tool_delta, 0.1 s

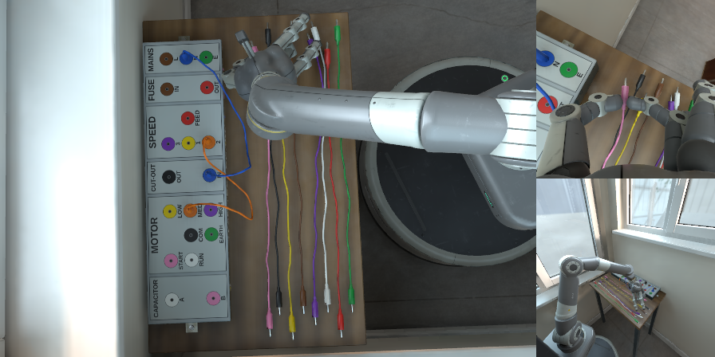R -36 1322 398, -12 82 56, 90 -14 40, 5, tips 0 -16 158, 30 113 166, 0 12 159, -30 113 166. Base. Camera 1373, -1 99 12, 100 1 0

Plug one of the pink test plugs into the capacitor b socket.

R503501495500500500495t500506497i500492505m500492496r500492505
